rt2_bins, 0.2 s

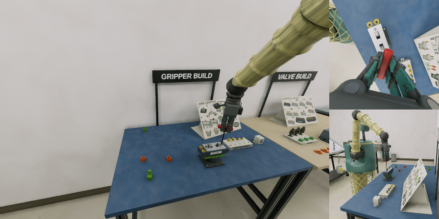R 652 -357 231, 1 1 -100, 89 -46 1, 19. Base. Camera 143 -3 560, 92 -3 -39, -3 -100 0

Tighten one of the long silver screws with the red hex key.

0 127 128 130 129 127 134 255 128 128 128
